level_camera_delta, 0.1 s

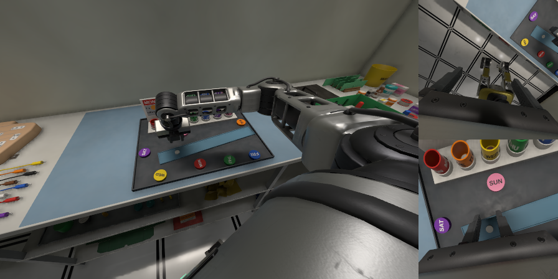R -133 404 396, -9 94 33, 97 0 26, 34. L -282 89 40, 0 100 0, 80 0 60, 110. Base. Head -37 46. Camera 462, 0 72 70, 100 0 0

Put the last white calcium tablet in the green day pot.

R500511467500500500503 L500500500 B500500500 E500500
